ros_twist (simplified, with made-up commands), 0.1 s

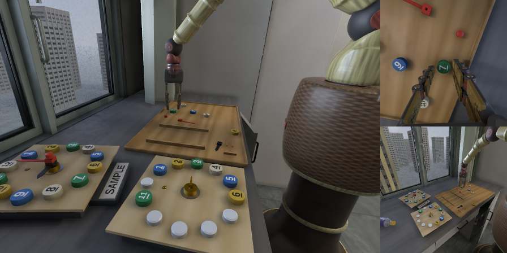R 732 -13 47, -1 0 -100, 87 49 -1, 40. Base. Camera 300 835 334, 34 -86 -39, -92 -38 5

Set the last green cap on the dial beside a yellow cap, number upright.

twist: {linear: {x: 0.010, y: -0.003, z: -0.051}, angular: {x: 0.00, y: 0.00, z: 0.00}}
gripper: {position: 0.040}
cmd_vel: {linear: {x: 0.000, y: 0.000}, angular: {z: 0.00}}
